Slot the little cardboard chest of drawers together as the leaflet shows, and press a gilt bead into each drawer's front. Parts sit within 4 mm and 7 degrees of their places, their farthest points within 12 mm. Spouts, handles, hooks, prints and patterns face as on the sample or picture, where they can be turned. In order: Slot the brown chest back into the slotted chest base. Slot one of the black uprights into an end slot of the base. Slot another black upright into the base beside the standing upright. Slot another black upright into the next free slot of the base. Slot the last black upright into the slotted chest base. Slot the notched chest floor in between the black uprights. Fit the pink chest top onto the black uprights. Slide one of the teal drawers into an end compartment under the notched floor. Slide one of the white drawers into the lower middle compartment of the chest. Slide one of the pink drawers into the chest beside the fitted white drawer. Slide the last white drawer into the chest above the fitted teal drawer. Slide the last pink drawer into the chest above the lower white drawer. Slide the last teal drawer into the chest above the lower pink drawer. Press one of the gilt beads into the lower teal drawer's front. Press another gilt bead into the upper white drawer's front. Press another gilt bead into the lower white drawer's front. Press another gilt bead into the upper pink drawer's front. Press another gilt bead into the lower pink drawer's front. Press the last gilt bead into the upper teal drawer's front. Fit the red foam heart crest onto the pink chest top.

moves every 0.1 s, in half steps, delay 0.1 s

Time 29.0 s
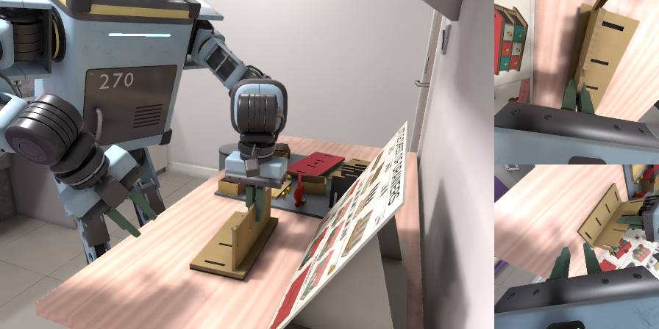C519 R462576396544582538563442552026e365521396 L508589428501600503406500535005e507536504

L500492500
hold
L500498500
hold
hold
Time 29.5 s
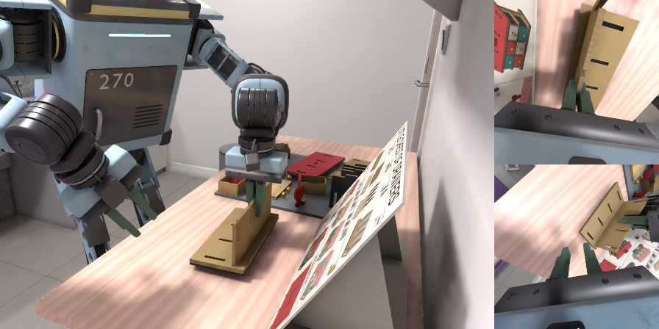C519 R462576396544582537563442552026e365522396 L508586429501600503406500535005e509535504

L503498503500510500500
L506496509500522500500
L509494512500532500500
L510494513501536502500
L510494513501536502500
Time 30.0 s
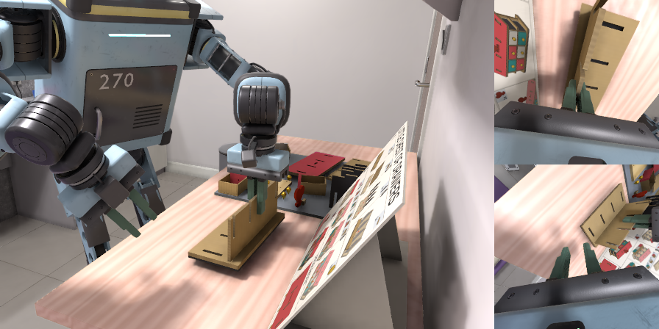C519 R462576396544582538563442552026e365522396 L509585430502600502412501548005e511535506

L510496513500534500500
L510502513500536500500
L511506513502534499500
L508514510500526500500
L504522505500518500500
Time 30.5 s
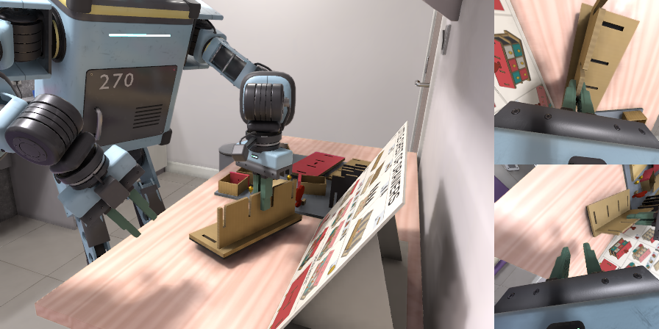C519 R462576396544582538563442552026e365522396 L512585434503600502433500574005e515536509

L501522504500510500500
L500514500
L500510500
L500508500
L500506500
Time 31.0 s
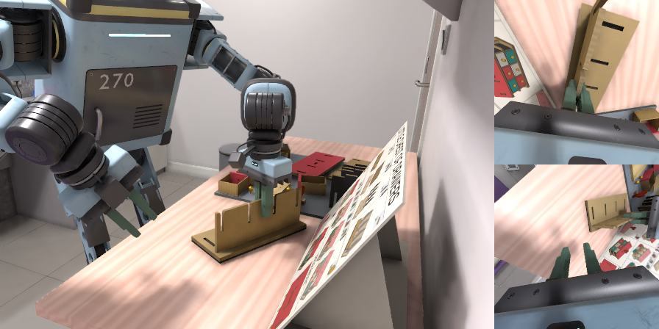C519 R462576396544582538563442552026e365522396 L513590434503600501440501580005e515537510

hold
hold
L500504500500500500517
hold
hold
hold
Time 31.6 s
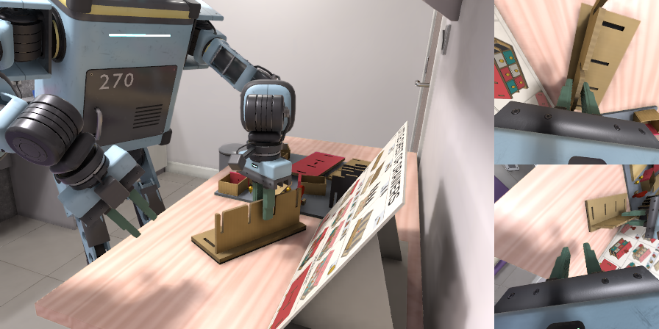C519 R462576396544582538563442552026e365522396 L513590434503600501440500580022e515538511

L500488500
L500468500
L503438501e516470496
L503412501e519456495
L518408512500512500500
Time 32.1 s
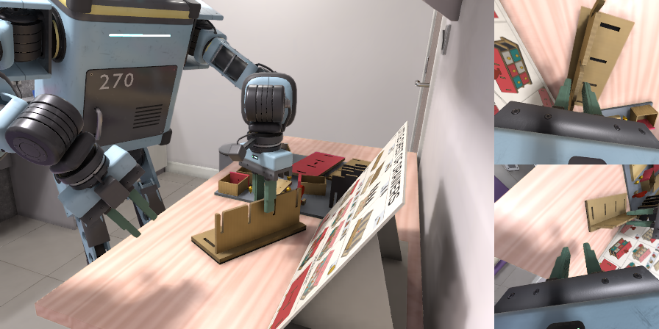C519 R462576396544582538563442552026e365522396 L513584434503600501439501580022e516535510

L544426530500530500500
L572454547501546502500
L587482558501554502500
L593500562501558502500
L593506562501560502500
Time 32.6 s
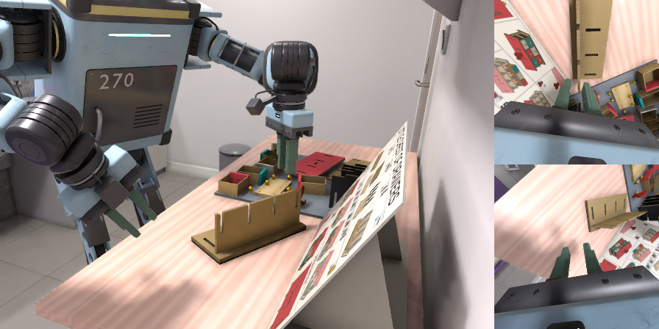C519 R462576396544582538563442552026e365522396 L527567443503600500466501594022e528527519

L593506562501562502500e542486563
L593506562501562502500e537482561
L593508560501560502500
L589514557501558502500
L570522546501546502500
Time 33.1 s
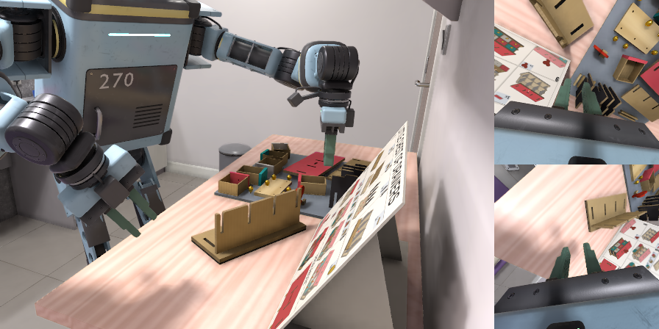C519 R462576396544582537563442552026e365521397 L552569460501600499522500598022e538525536

L541532527500526500500
L515530511502512499500
hold
R500500500 L500502500
hold
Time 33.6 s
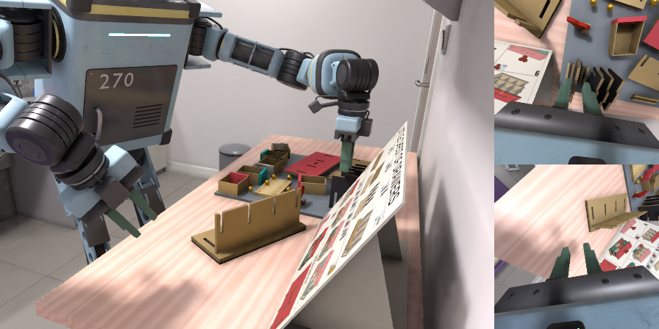C519 R462576396544582538563442552026e365521397 L562575467500600500544500590022e540526540

hold
L501512497
L501528497
L501542497
L501546497
L500542500
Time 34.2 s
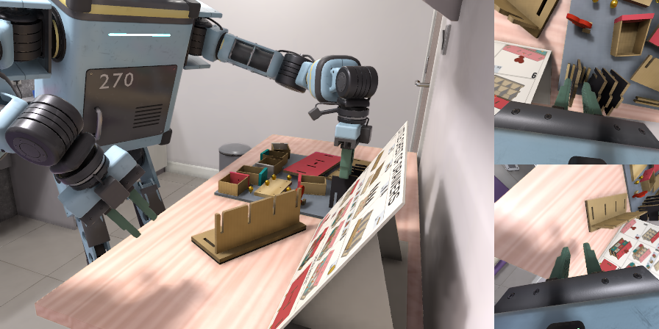C519 R462576396544582538563442552026e365522396 L562580466500600500544500590022e539528540

L500530500
L500516500
hold
hold
L500500500500500500478
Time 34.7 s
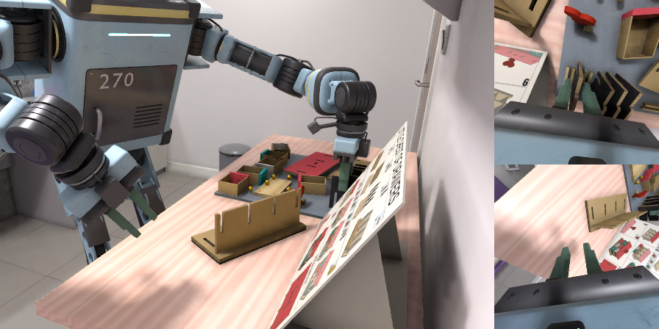C519 R462576396544582538563442552026e365521396 L562587466500600500544500590022e537531539

hold
hold
hold
hold
hold
L499480498
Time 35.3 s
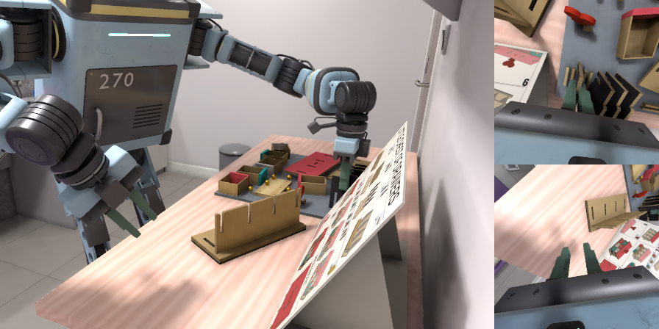C519 R462576396544582538563442552026e365522397 L562587466500600500544500590005e537531539

L496456500500504500500
L480430504500518500500e517470515
L460422507500536500500e519468521
L444432511500552500500e515476522
L432452512500564500500e510486520
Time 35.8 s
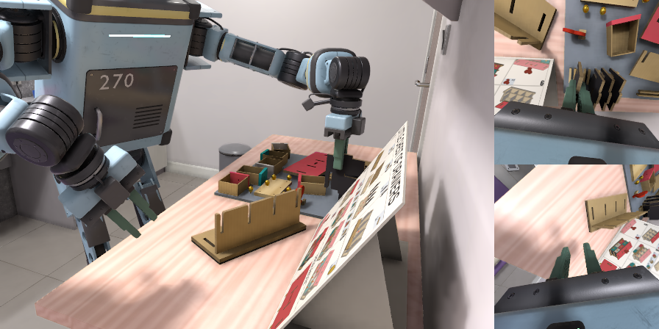C519 R462576396544582538563442552026e365522396 L557572467501600500560500580005e540526542

L425476512503568501500e505498517
L425486512503568501500e503500514
L425494512501568502500e503500512
L425496512500570500500
L426496510500570500500
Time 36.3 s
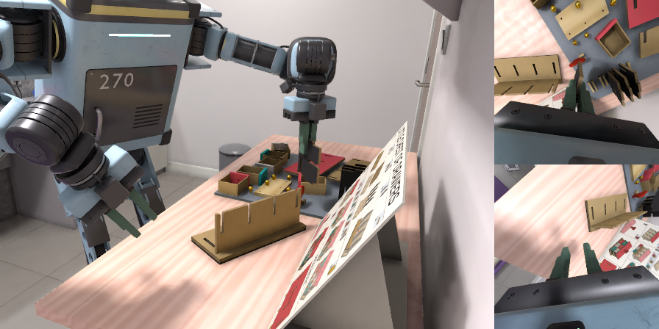C519 R462576396544582538563442552026e365522396 L537567471501600499596500529005e542524547

L429496504501568502500
L433496499503568501500
L438496494502568499500
L441494487500568500500
L445494481500568500500
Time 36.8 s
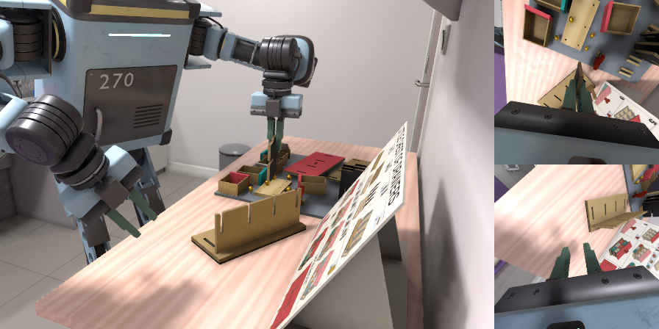C519 R462576396544582538563442552026e365522396 L518565471501600500594499465005e541525544

L447496476500568500500
L452496470500568500500e488486458
L456494464500568500500
L460494458500568500500
L463496450500568500500
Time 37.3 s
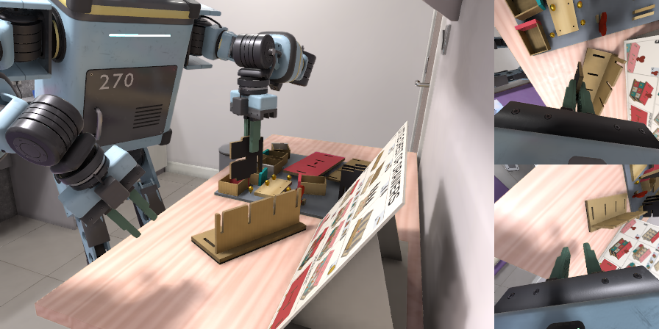C519 R462576396544582538563442552026e365522396 L505564463501600500554499416005e538522534

L467496444500568500500
L471494438500568500500
L474494435499568498500
L475496430499570498500
L476496428500570500500
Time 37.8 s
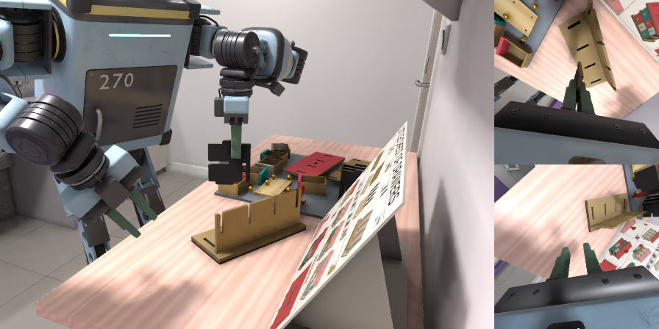C519 R462576396544582537563442552026e365522396 L497563447501600500493500400005e530519518

L478496427498570501500
L478496429497568499500
L479498431499568498500
L478502433499564498500
L484508448498548501500
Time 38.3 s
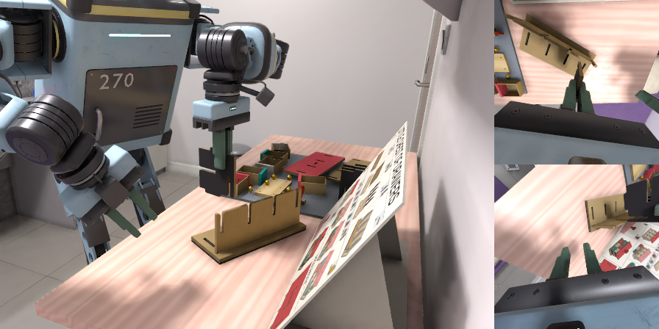C519 R462576396544582537563442552026e365522396 L491562428500600500434500424005e515514503

L489512468498532501500
L497508486497516499500
hold
L500500500500500500500
hold
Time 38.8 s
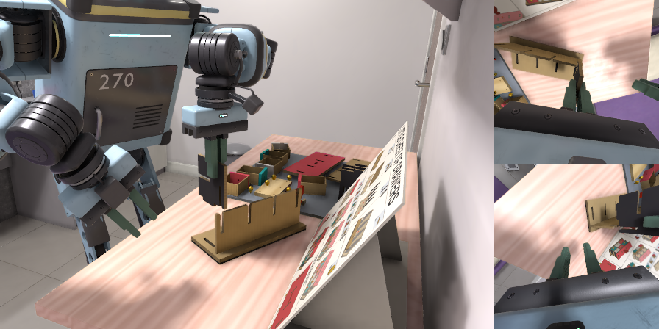C519 R462576396544582538563442552026e365522396 L489564422501600498421500439005e508513497

hold
L500506500
L501512502
L499520503e502502499
L500524500
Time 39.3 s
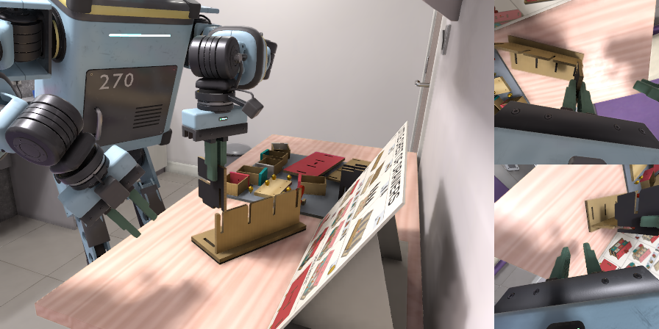C519 R462576396544582538563442552026e365522396 L488566422500600499421500439005e508514497

L500534500
L500544500
L500546500
L500542500
L500538500
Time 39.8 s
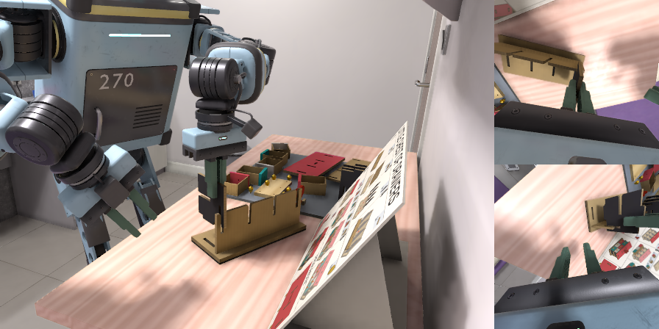C519 R462576396544582537563442552026e365522396 L488575422501600498421499439005e507518497

L500532500
L498520501
hold
L500504500
hold
L500506500
L500518500
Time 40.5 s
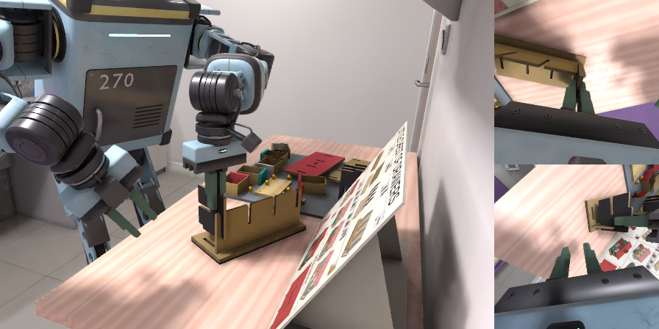C519 R462576396544582538563442552026e365522396 L488580422501600499421500439005e506521498

L500532500
L500538500
L502536499
L502532499
L500528500
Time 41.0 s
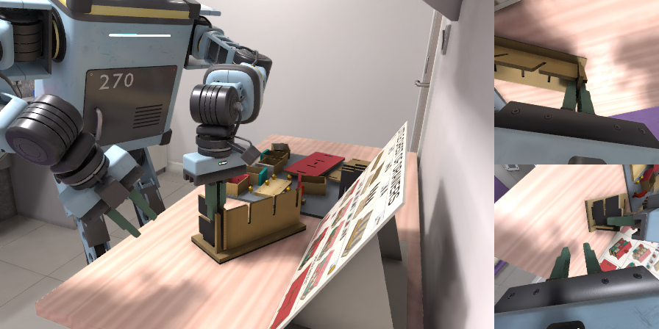C519 R462576396544582537563442552026e365522396 L488586422500600499421499439005e505524497

L500520500
hold
L498516501500502500500
hold
hold
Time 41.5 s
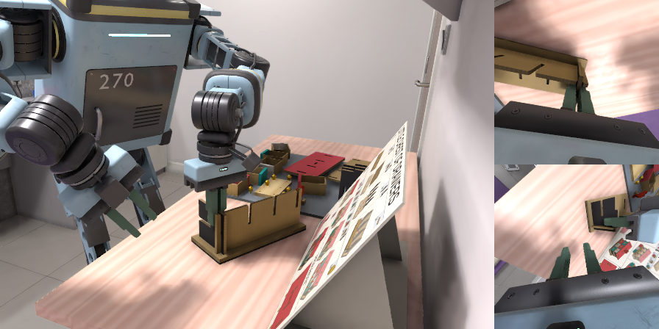C519 R462576396544582537563442552026e365522396 L489588421500600499420499439005e503525497

L498508501
L498502501500500500515
hold
hold
hold
L500496500
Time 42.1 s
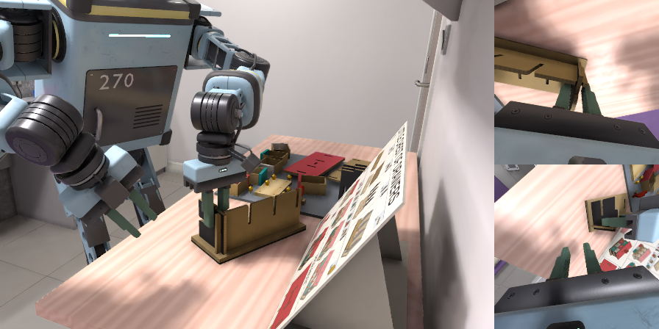C519 R462576396544582538563442552026e365522396 L488588421500600499420499439020e504525497

L500478500
L502456499
L503428501
L507412506500500500493e523452504
L538430526500494500500e547460522
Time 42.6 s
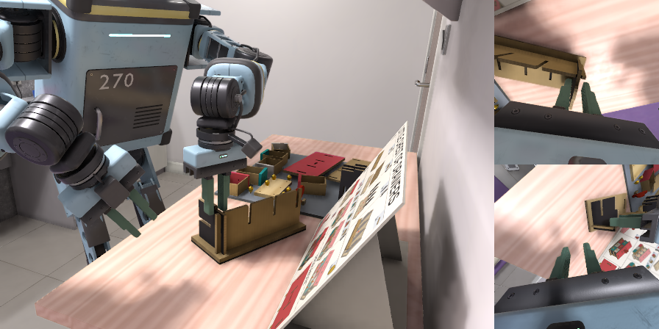C519 R462576396544582538563442552026e365522396 L489579422500600499420499440020e506521497

L570466548500490500500
L590492559500488500500
L593502560500488500500
L591506563503488501500
L591506563503488501500
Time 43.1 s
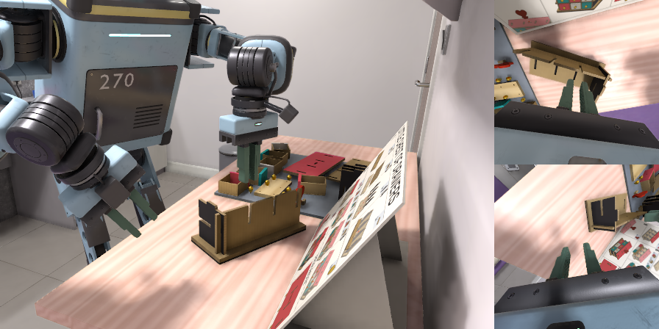C519 R462576396544582538563442552026e365522396 L506570433501600498426499433013e522517509

L593504562500488500500e552498568
L593504562500488500500
L593504562500488500500
L591504563502488499500
L591504563502486499500
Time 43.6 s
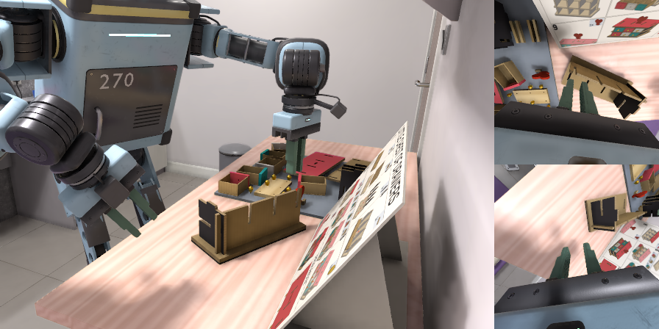C519 R462576396544582538563442552026e365522396 L531571450500600499434499425013e536518528

L591504561501488502500
L593506562501488502500e523494553
L593504562500488500500e520492550
L590504559500488500500e515494544
L582504556500488500500
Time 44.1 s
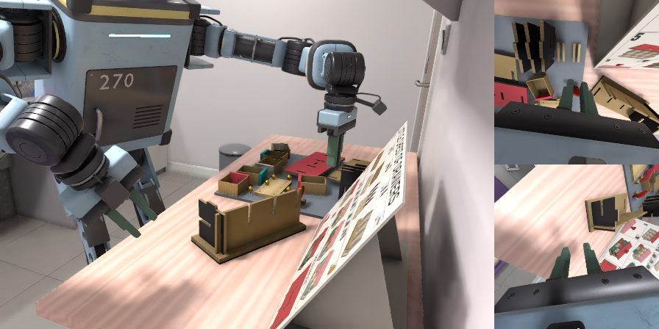C519 R462576396544582538563442552026e365522396 L556572467500600500443500418013e543517543

L559514541502492499500
L535520523501496497500
L514516508
L505506502500498500500
hold
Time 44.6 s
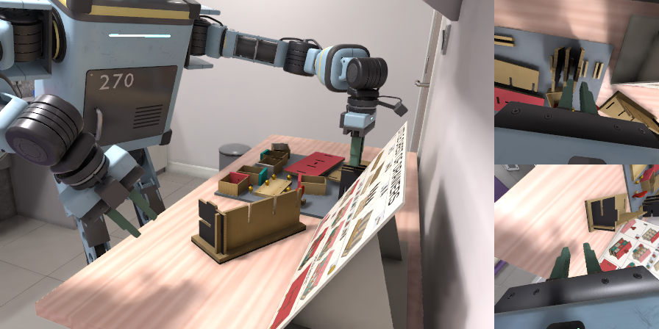C519 R462576396544582538563442552026e365522396 L570575476500600500448500414013e544518549

L497500499500500500500
hold
hold
L500506500
L500514500
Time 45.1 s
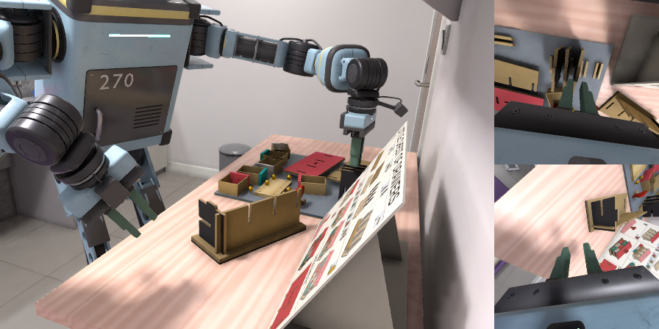C519 R462576396544582538563442552026e365522396 L570575476500600500449500414013e544518548

L500516500
L500516500
L500522500
L500528500
L500526500
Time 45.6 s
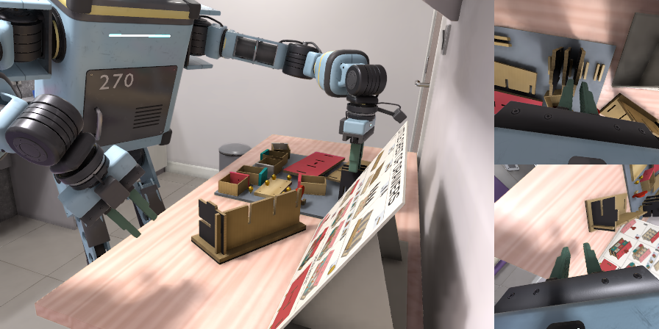C519 R462576396544582538563442552026e365522396 L570580476500600500449500414013e543520548

L500522500
L500514500
hold
hold
L500500500500500500487
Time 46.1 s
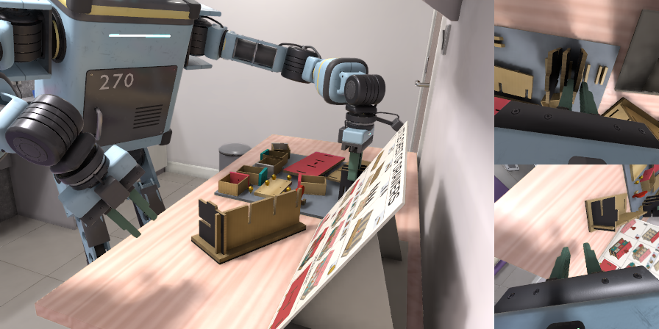C519 R462576396544582538563442552026e365522396 L570584476500600500449500414013e543522548

hold
hold
hold
hold
hold
L500480500
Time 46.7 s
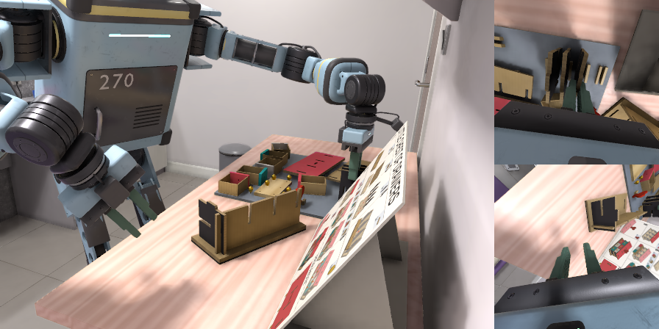C519 R462576396544582538563442552026e365522396 L570584476500600500449500414005e543522548

L497456497500496500500
L485428489500480500500
L469416480500464500500e504462494
L454426471500448500500e500466485
L443446464501436502500
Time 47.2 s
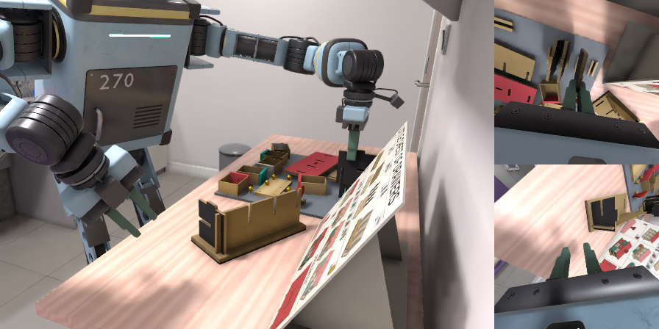C519 R462576396544582538563442552026e365522396 L566569473501600500466500406005e544516548

L440464461501432502500
L442474461498430501500
L442482461498430501500
L440484461500430500500
L440486461500430500500e487494462
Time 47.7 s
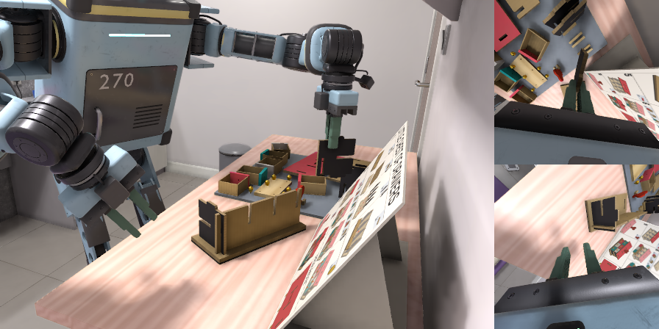C519 R462576396544582538563442552026e365522396 L550560463500600499528499404005e542514540

L440486461500430500500
L440484461501430502500
L442484461499430503500
L442486461498430501500
L440486461500430500500
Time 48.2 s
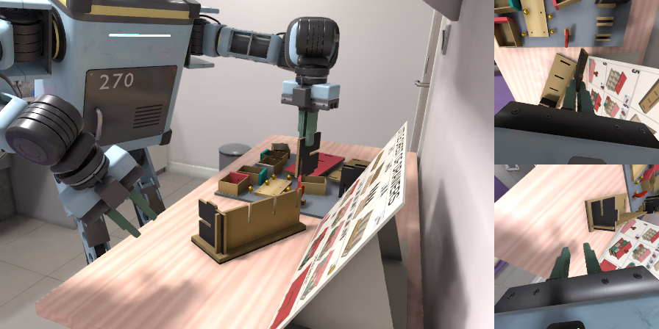C519 R462576396544582538563442552026e365522396 L534556452500600499581500441005e538513530

L440484461500430500500e474492456
L442484461500430500500e472490457
L442486461500430500500e470494456
L440490461500430500500e468498457
L440492461498430501500
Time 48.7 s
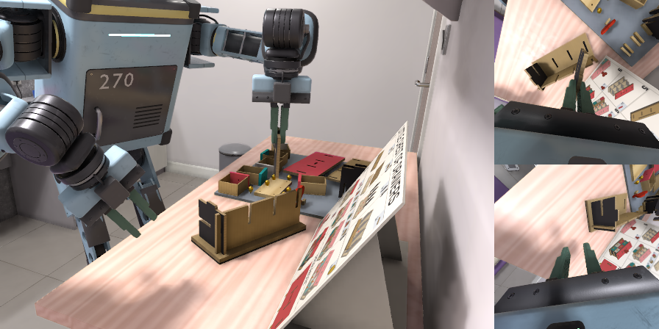C519 R462576396544582538563442552026e365522396 L517552442500600500600500502005e530512518

L442498463498432501500
L445518464499434503500
L450536466501440502500
L468544478500462500500
L486540491499484498500
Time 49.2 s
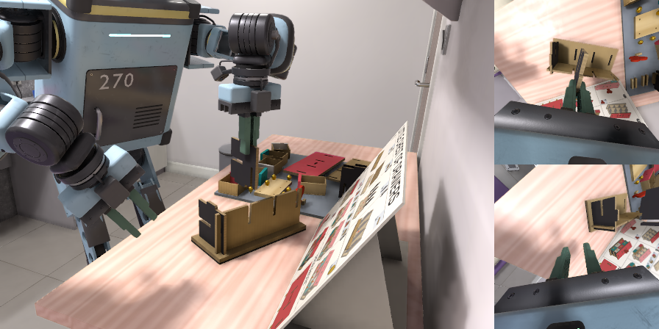C519 R462576396544582538563442552026e365522396 L503557432500600500582500557005e520515507

L497526499
hold
hold
hold
L501506502
L501512502501498502500
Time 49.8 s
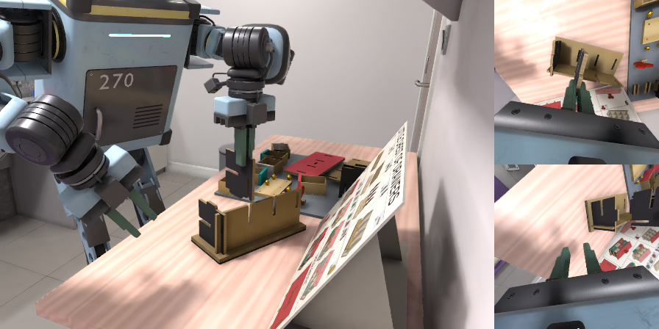C519 R462576396544582538563442552026e365522396 L502561432500600499580500560005e519518506

L500518500
L500524500500500500500
L500536500
L502544499e500514504
L500544500
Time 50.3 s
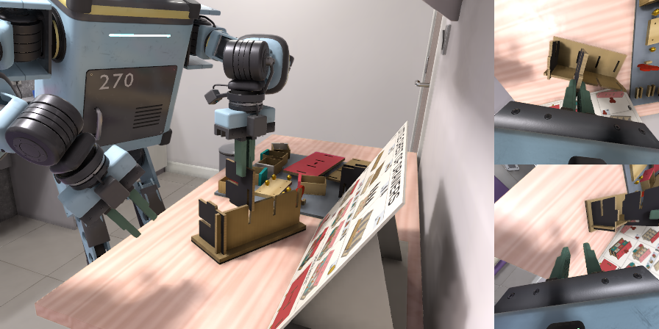C519 R462576396544582537563442552026e365522396 L502568432500600499580500560005e519521507

L500542500
L500538500
L500532500
L498520501
hold
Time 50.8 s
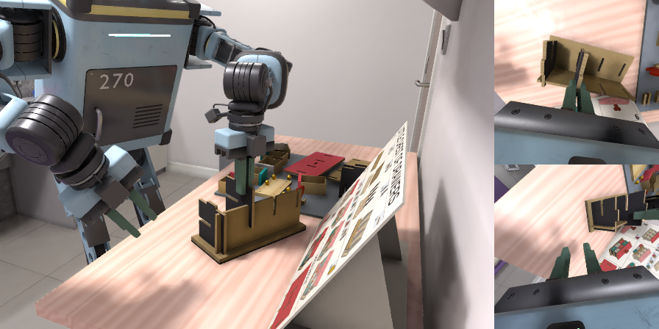C519 R462576396544582538563442552026e365522396 L502576432500600499580500561005e518525507

L500504500
hold
L500506500
L500518500
L500532500
L500538500
L500536500
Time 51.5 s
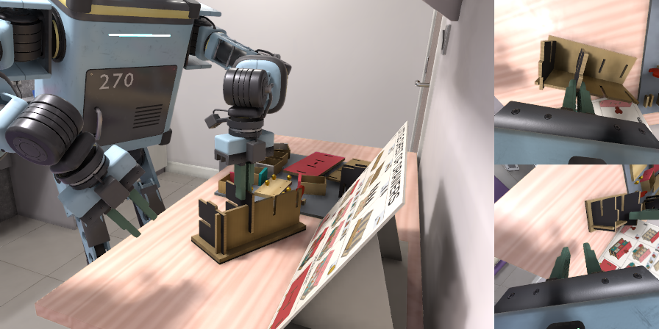C519 R462576396544582537563442552026e365522396 L502580432500600499580500560005e517527508

L500532500
L500528500
L500520500
hold
hold
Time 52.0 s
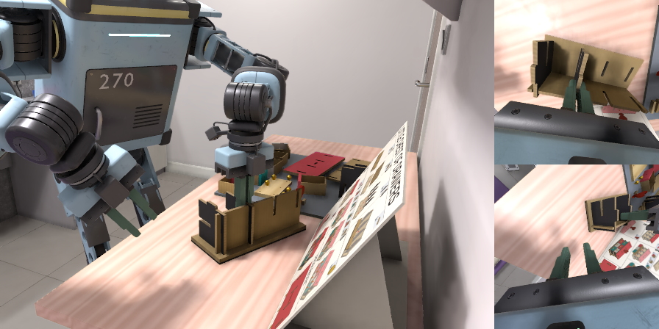C519 R462576396544582537563442552026e365522396 L502585432500600500580500561005e516529507

hold
L500508500
L500504500500500500515
L500502500
hold
hold
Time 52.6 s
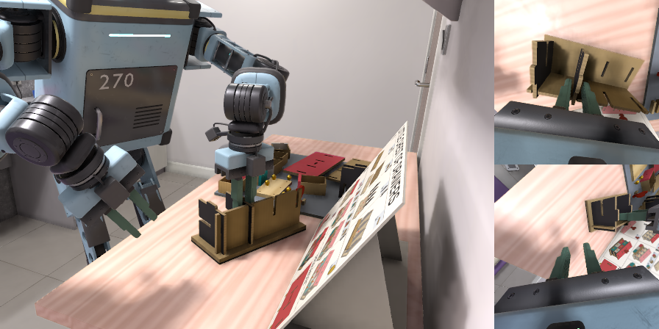C519 R462576396544582538563442552026e365522396 L502586432500600500580500561020e516529508

L500496500
L500478500
L501456502500502500500
L507430506500508500500
L516416513500516500493e527454509
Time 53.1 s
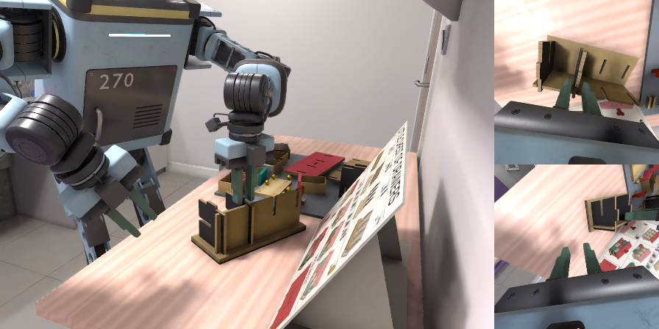C519 R462576396544582538563442552026e365522396 L502579432500600500580500559020e517527508

L534432527500538500500
L553464542500558500500
L564490548500568500500
L565502550500570500500
L562506549502570499500
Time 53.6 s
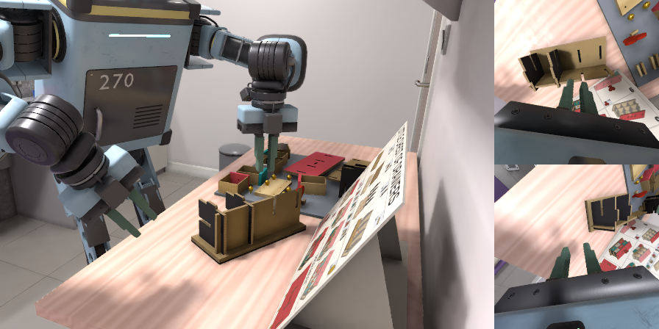C519 R462576396544582538563442552026e365522396 L514567441500600499598500518013e527520516

L562506549502568499500
L564506548502568499500e533490551
L564508548500570500500e531490552
L564506548500570500500
L562506549500570500500
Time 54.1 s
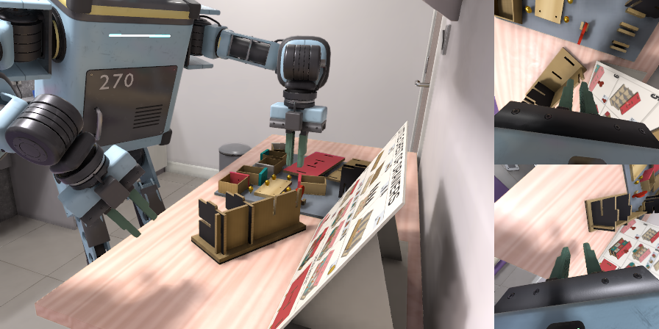C519 R462576396544582538563442552026e365522396 L531569454500600499589500455013e537519530

L562506549502570499500
L562506549502570499500
L562506549500570500500
L562506549500570500500
L564504548500570500500e513488544
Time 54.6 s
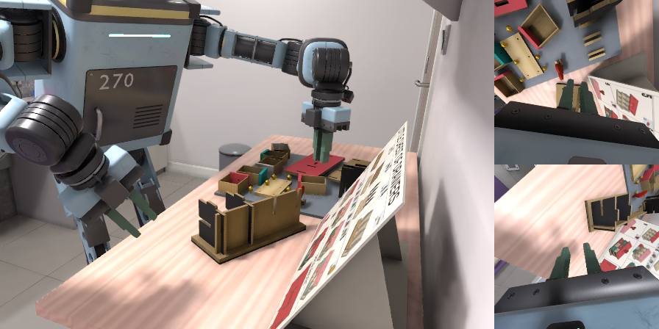C519 R462576396544582538563442552026e365522396 L548570467500600500544500410013e542518543

L564504548500570500500e512486541
L562504549499570498500
L562508549499568498500
L562508549502568499500
L558510544502564499500
